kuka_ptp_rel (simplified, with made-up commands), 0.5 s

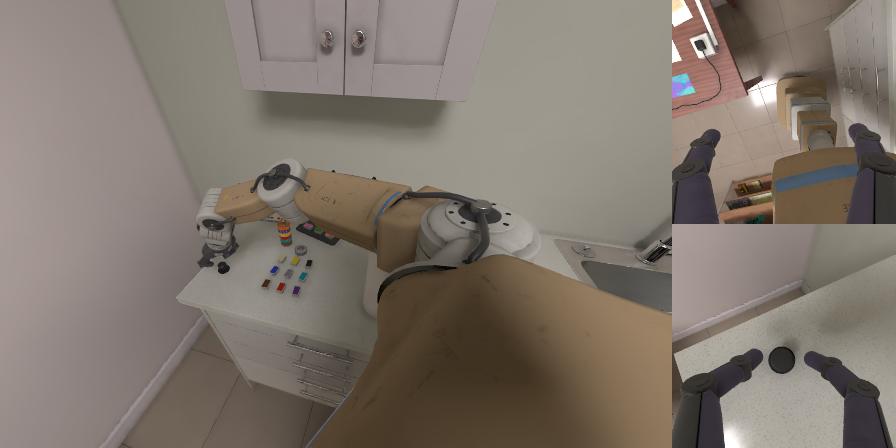R joints 84 19 -119 43 -40 -5 -134, 638 -349 54, 51 -13 -85, -24 -97 0, 41, tips 0 -30 146, 0 28 147. L joints 158 13 -115 95 -83 64 -110, 304 167 456, 0 0 -100, 0 -100 0, 126, tips 0 75 146, 0 -74 147. Torso joints 639. Base. Head -61 38. Camera 59 -75 611, 38 -68 -62, -87 -49 0

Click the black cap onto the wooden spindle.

R: PTP_REL {A1 -0.48, A2 -0.22, A3 -0.09, A4 -0.37, A5 0.60, A6 0.03, A7 -0.13}
R: GRIP(41.5)
